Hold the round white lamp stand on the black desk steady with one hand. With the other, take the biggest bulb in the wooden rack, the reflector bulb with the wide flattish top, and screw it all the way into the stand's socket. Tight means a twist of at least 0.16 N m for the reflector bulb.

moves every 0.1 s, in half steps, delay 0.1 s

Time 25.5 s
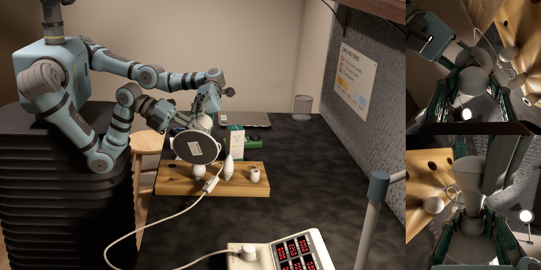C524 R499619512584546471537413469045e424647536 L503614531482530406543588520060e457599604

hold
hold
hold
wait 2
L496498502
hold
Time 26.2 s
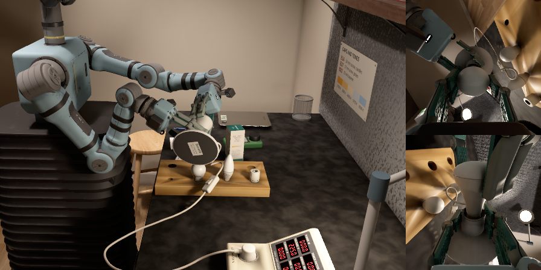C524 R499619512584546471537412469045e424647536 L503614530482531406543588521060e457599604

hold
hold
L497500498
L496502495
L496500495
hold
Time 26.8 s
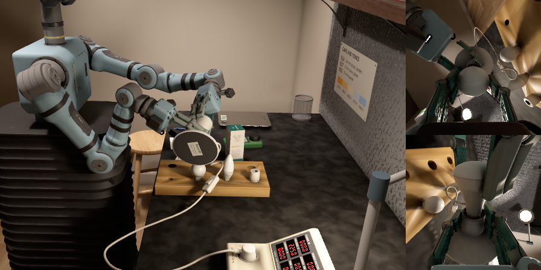C524 R498619512584546471537412469045e424647535 L503614529482530406543588521060e456599603

hold
hold
L497500498496506481500
L497500498490514457500
L497500498486524431500
L497500498482532407500
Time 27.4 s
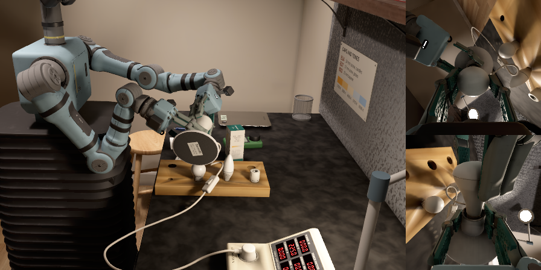C524 R498619512584546471537412470045e424647535 L503614529482530406557581516060e456600603

L497500498479534398500
L497498498480534396500
L496498499482534397500
L495500497480534396500
L497500498480534396500
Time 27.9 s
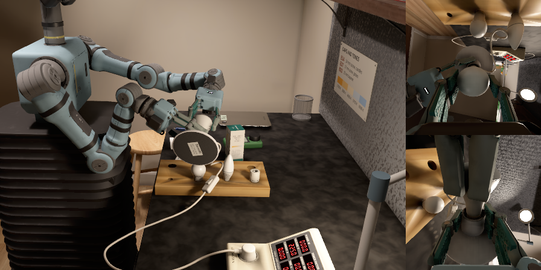C524 R498619512584546471537412469045e424647535 L503614529482531407597490478060e456600603

L497500498480534399500
L497500498480534396500
L497500498479534398500
L498500499478534395500
L498500499480532396500
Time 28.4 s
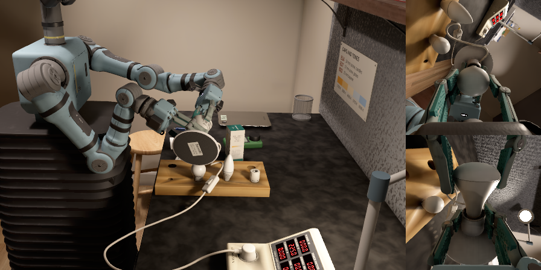C524 R498619512584546471537412470045e424647535 L502614529482530406544418465060e456599603

L499500497480532396500
L499500497479534398500
L497498498479534398500
L497498498479534398500
L497498498479534398500
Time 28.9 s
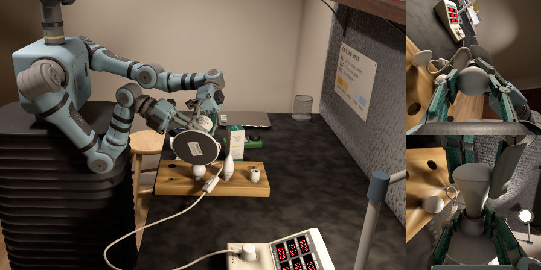C524 R498619512584546471537412470045e424647536 L503614529482531406445418484060e456599603

L497498498479534398500
L497498498480534396500
L497498498480534396500
L496498499479534398500
L496498499480534396500
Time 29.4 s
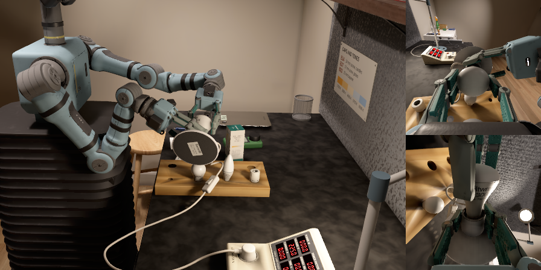C524 R498619512584546471537413469045e424647535 L503614529482531406402501519060e456599603

L497498501480534396500
L499498502480534396500
L498498503480534396500
L499498504481532401500
L499498504484524422500
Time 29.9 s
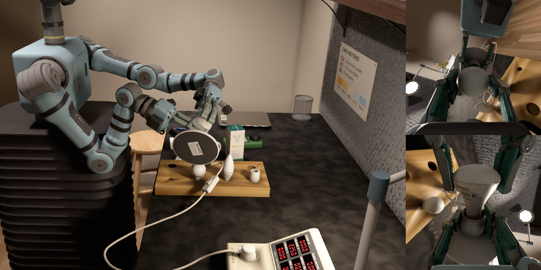C524 R499619512584546472537412469045e424647536 L502614529482530406459584535060e456600603

L499498504489518445500
L499498504494510472500
hold
hold
L501498503497500501516
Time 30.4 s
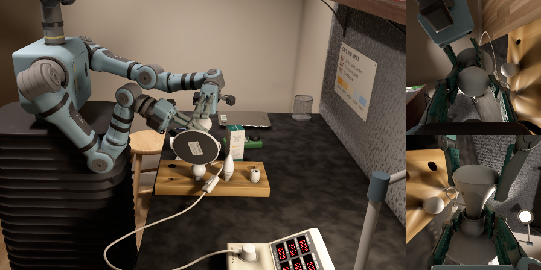C524 R499619512584546472537412470045e424647536 L502614529482531407503595531060e456599603

hold
hold
hold
L499498502499498504500
L499498502503492521500
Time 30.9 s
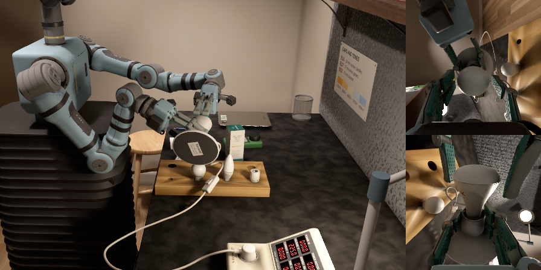C524 R499619512584546471537413469045e424647535 L503614529482530406503595530076e456599603

L497498501509486542500
L497500501514478569500
L497500501518470593500
L497498501520466604500
L498498499520466604500
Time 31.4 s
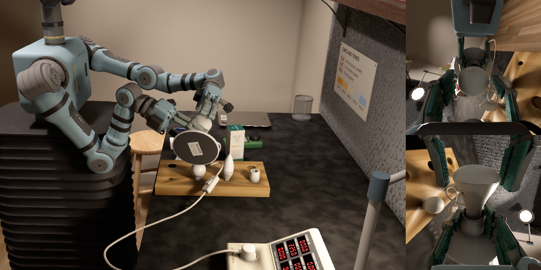C524 R499619512584546471537413469045e424647536 L502614529482530406451580535076e456600603

L500500500520466604500
L499500502518466603500
L497498501519466606500
L497498501520468604500
L497498501520466604500
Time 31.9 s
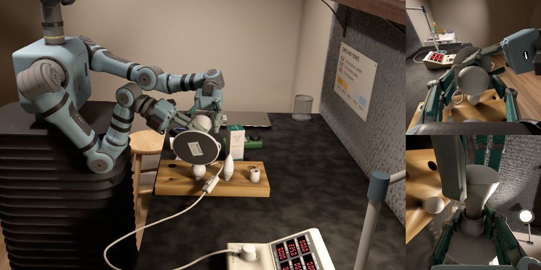C524 R499619512584546471537413469045e424647536 L502614529482530406402492516076e456600603

L497500501518466603500
L498500499520466604500
L498498499521466607500
L497498501519466606500
L497498501518468600500
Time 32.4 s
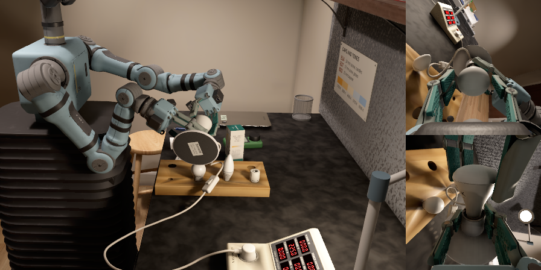C524 R499619512584546471537413469045e424647536 L502614529482531407455413480076e456600603

L497498501513474578500
L499498502510482554480
L499500502506492528500
hold
hold
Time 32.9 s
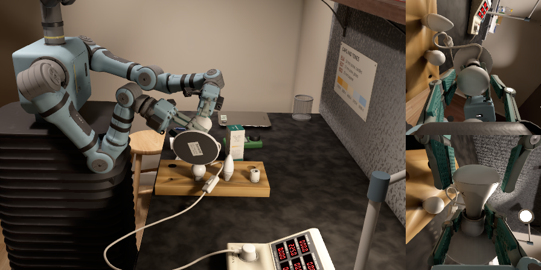C524 R499619512584546471537413469045e424647536 L502614529482530406522409466060e456600603

L497500501498500496500
L497500501496506481500
L498498499492514457496
L498498499487524429500
L498498499480530406500
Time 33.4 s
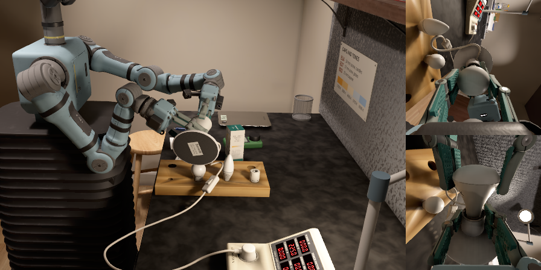C524 R498619512584546471537412470045e424647536 L502614529482530406505405468059e456601603

L499498502480534396500
L497498501479534393500
L497498501478536395500
L497498501479536398500
L497498501478536395500
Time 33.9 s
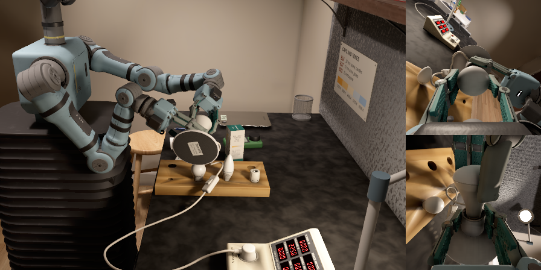C524 R498619512584546471537412469045e424647536 L502614529482531407419441496060e456601603

L497498501480534396500
L497498501478534395500
L497498501478536395500
L497500501480534396500
L497500501480532396500
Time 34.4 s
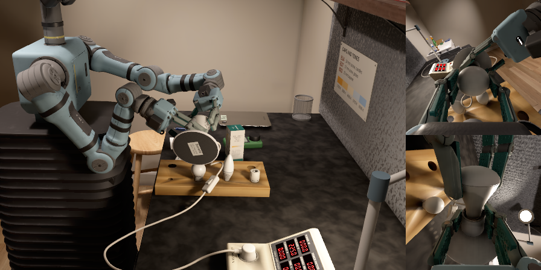C524 R498619512584546472537412469045e424647535 L502614529482530406417547531059e456601603

L498498499479534393500
L500498500480534399500
L500498500483526420500
L500498500487516446500
L499498502491508473505
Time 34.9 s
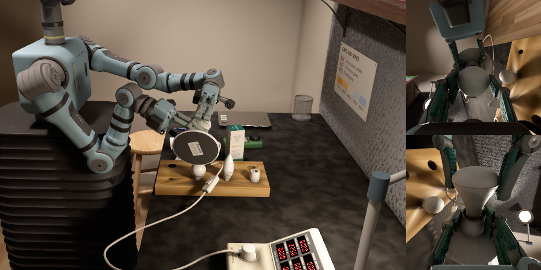C524 R499619512584546471537412470045e424647536 L502614529482532407490594534060e456600603

hold
hold
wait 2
L497498501497500501516
hold
hold
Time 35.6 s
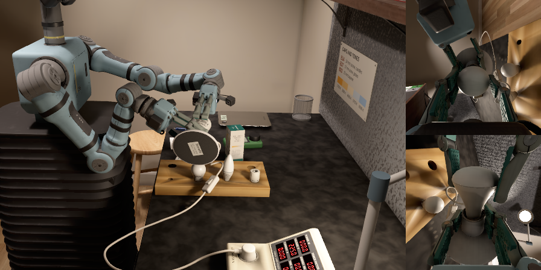C524 R498619512584546471537412470045e424647536 L502614529482531407503595531061e456601603

hold
L499500502502496516500
L499500502508486543500
L499498502514478569500
L499498502517470590500
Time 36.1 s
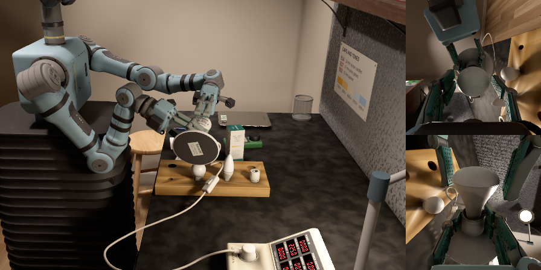C524 R499619512584546471537413469045e424647535 L502614529482530406487594533075e456601603

L499500502518466600500
L497500501520466604500
L498498499521466607500
L498498499520466604500
L497498501518466603500
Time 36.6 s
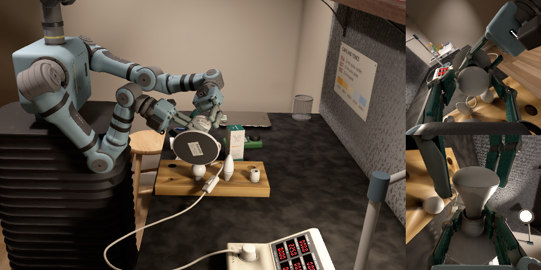C524 R499619512584546471537413469045e424647536 L502614529482531406410533528075e456601603

L497498501519466606500
L499500502519466606500
L499500502519466606500
L497498501519466606500
L497498501520468604500
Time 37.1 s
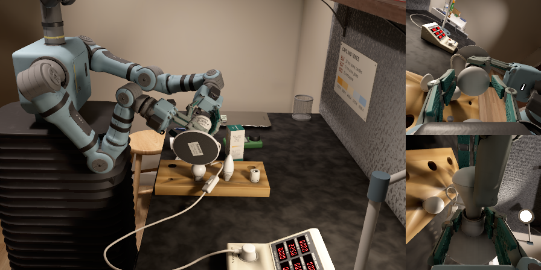C524 R499619512584546471537413469045e424647536 L502614529482530406422437494075e456601603

L497498501520468604500
L499498502521466607500
L499500502520466604500
L499500502520466601500
L497498501520466604500
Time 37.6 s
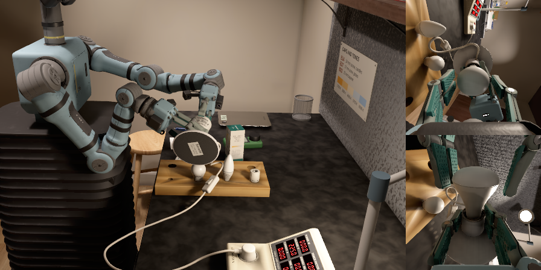C524 R499619512584546471537413469045e424647536 L502614529482530407516407467075e456600603

L497498501520466604500
L497500501518468596500
L499500502514472581500
L499498502510482557481
L499498502504492527500
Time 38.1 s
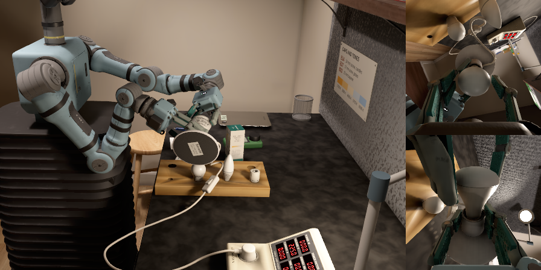C524 R499619512584546471537413469045e424647536 L502614529482530406592471473075e456601603

hold
hold
L498500499
hold
L497500501498504489495
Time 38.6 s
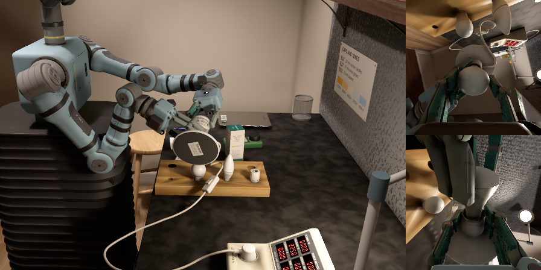C524 R499619512584546471537412469045e424647535 L502614529482530406594478475060e456601603

L497500501495510471500
L498500499490518446500
L498500499484526418500
L498500499482530404500
R497496501501500498500 L498500499480532399500
